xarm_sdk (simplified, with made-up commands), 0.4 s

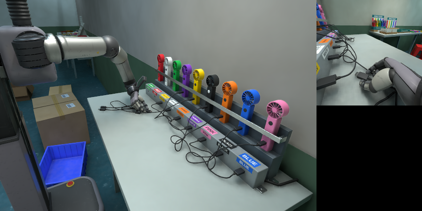R 500 -117 811, 48 -55 -68, -75 -66 0, 11, tips 13 23 104, 13 56 105, 5 36 62, -8 33 55. Base. Camera 107 -941 1269, 45 78 -43, 87 -49 1
arm.set_servo_cartesian([500.4, -117.3, 810.7, 179.8, -47.1, -48.5])
arm.set_gripper_position(118)
arm.move_thumb(13.3, 22.6, 104.0)
arm.move_index(12.9, 56.3, 105.3)
arm.move_middle(5.3, 36.5, 62.2)
arm.move_ring(-8.2, 33.5, 55.3)
base.move(0.0, 0.0, 0.0)

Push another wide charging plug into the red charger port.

arm.set_servo_cartesian([498.6, -118.5, 807.7, 180.0, -46.9, -48.7])
arm.set_gripper_position(23)
arm.move_thumb(12.6, 27.8, 104.5)
arm.move_index(13.2, 47.9, 105.8)
arm.move_middle(4.4, 36.5, 62.4)
arm.move_ring(-8.2, 33.4, 55.9)
base.move(0.0, -0.2, 0.0)
